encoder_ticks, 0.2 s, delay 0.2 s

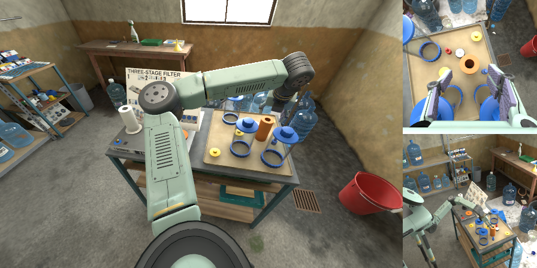R joints -14 105 78 103 97 84 -60, 692 -365 187, 40 -24 -88, -52 -85 0, 74. Torso joints 585. Camera 237 -10 557, 70 -9 -70, -12 -99 0
1889,3241,2933,3218,3149,3004,1370,74,585

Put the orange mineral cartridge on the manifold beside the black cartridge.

1888,3231,2943,3216,3160,2993,1376,74,584
